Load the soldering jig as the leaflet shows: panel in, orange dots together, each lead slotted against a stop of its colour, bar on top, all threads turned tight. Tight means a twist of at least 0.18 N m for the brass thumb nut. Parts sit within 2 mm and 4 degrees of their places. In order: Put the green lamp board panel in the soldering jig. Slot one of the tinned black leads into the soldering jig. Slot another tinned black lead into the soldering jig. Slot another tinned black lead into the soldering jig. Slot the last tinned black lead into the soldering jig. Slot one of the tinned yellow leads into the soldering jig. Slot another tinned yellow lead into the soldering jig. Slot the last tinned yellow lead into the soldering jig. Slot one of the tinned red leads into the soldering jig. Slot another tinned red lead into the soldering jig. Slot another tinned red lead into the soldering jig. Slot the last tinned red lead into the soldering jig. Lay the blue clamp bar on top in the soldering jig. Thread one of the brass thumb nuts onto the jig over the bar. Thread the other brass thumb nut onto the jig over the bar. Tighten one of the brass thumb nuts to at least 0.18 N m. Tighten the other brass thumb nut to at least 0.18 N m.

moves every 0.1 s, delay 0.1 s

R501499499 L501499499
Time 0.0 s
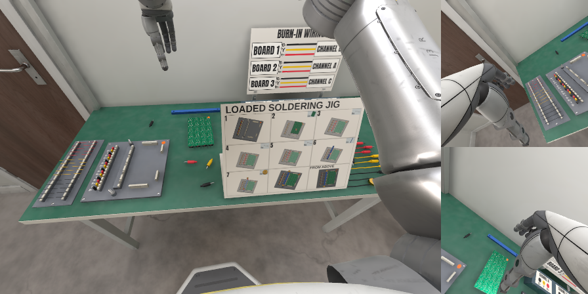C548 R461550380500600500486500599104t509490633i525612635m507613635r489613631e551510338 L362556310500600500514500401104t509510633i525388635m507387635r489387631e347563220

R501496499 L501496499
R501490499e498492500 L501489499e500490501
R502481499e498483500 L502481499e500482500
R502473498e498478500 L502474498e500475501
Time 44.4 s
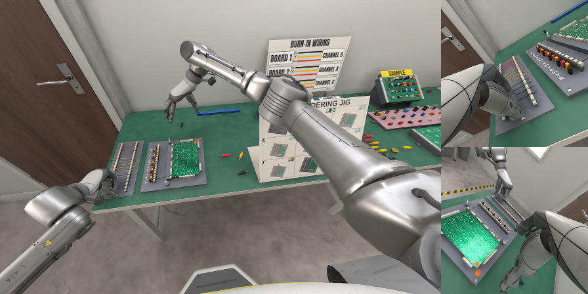C548 R464614396500600499408500460104t509490633i525612635m506613635r489613631e542564344 L401650333510598519517518403000t519453620i520445621m507453576r489456568e369615216

L501492500t501488495i502512494m500500497r500500497
L504484501t500491497i501509496m500500497r500499497
L518480507499499500500t500495498i500505497r500499499
L533482513497498500500t500498499i501502499m500500501r500499501
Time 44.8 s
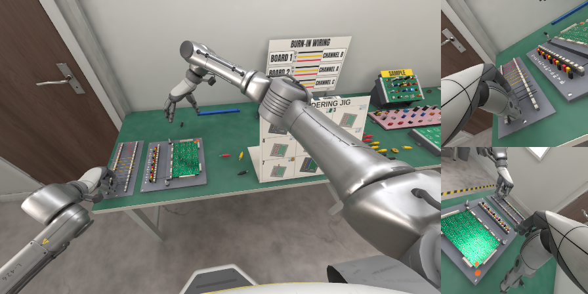C548 R464614396500600499408500460104t509490633i525612635m506613635r489613631e543564344 L404646334510598519518517403000t519453621i520445622m507453572r489456564e369615219

L545489518495497500500m500500502r500500502
L549495520495497500500t500498500m500500503r500500503e521521555
L551498521495497500500t500498500
L550498520495497500500i500502499m500500502
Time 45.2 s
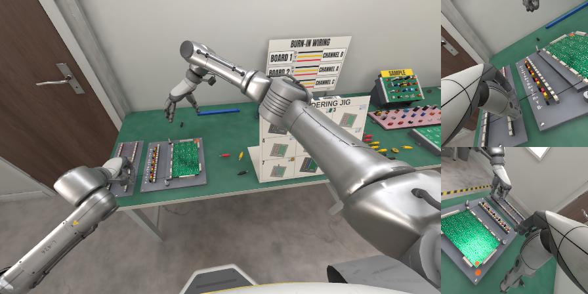C549 R464614396500600499408500460104t509490633i525612635m507613635r489613631e542564343 L420643340509599514521511403000t519453621i521445622m507453575r489456566e374621234

L548498519495497499500
L545498517496498499500i500503499r500501501
L536499514497498500500t500498499
L525498510498499500500
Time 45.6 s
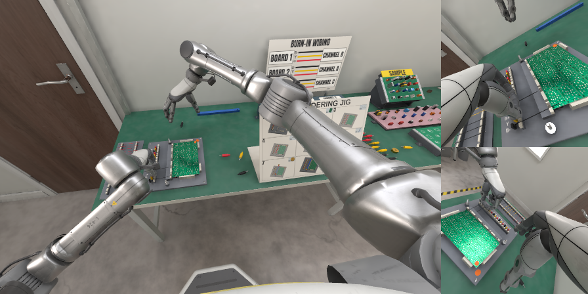C549 R464614396500600499408500460104t509490633i525612635m507613635r489613631e542564343 L440643348510599507526504404000t519453621i520445623m507453576r489456568e390629257

L513498504t500497499
L505499500t500497499
Lt500497499
Lt500497499
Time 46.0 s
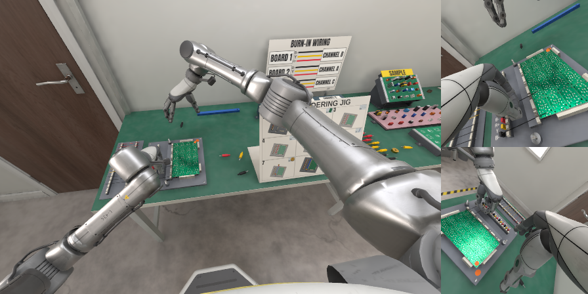C549 R464614396500600499408500460104t509490633i525612635m507613635r489613631e542564343 L443643349510599506526503404000t519453621i520445623m507453576r489456568e393630260

L500500500t500497499
L501504500500500501500t500497499
L501508500499500502500t500497499
L501509500t500497499e499499501
L500507500t500497499
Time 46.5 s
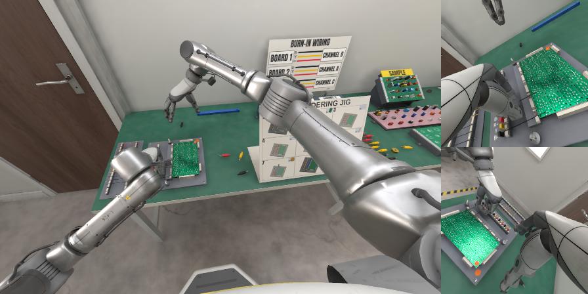C549 R464614396500600499408500460104t509490633i525612635m507613635r489613631e542564343 L443645350509599506526503403000t519453621i520445623m507453576r489456568e393630260

L499504499t500497499
L499502498t500497499
L500500499t500499499i500501499m499500501r500500501
Lt499504500i499497500m499500502r500500502
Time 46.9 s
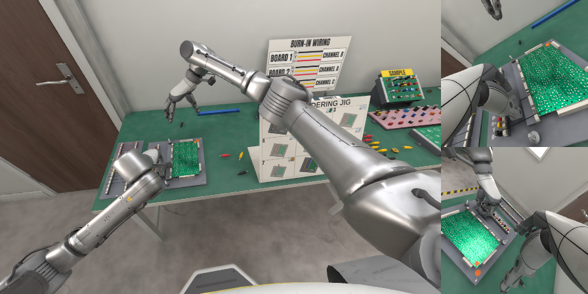C549 R464614396500600499408500460104t509490633i525612635m507613635r489613631e542564343 L443647350508600505526503403000t519453622i520445623m507453576r489456568e392630259

Lt499507501i499494501m500500502r500500503
Lt499507501i499494501m500500502
Lm500500502
Lm500500502
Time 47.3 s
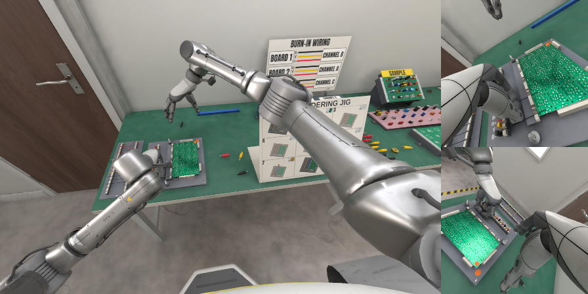C549 R464614396500600499408500460104t509490633i525612635m507613635r489613631e542564343 L443648350508600505526503403000t518459622i519440623m507453578r489456571e392630259

hold
hold
L498490498
L492482496501500500500
L475484491503501500500
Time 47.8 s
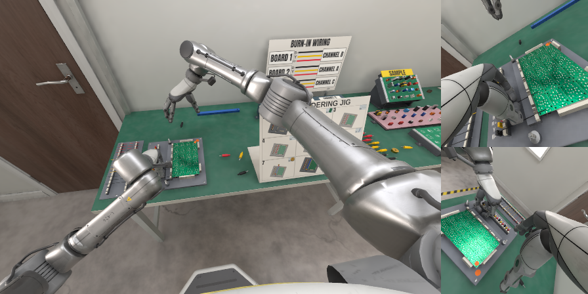C549 R464614396500600499408500460104t509490633i525612635m507613635r489613631e542564343 L442647349508600505526503403000t518461622i519438624m507453580r489456571e392630259

L458493485504502500500
L447498480505503500500e460483452
L445499480506504500500e461479447
L445499480506504500500e465476446
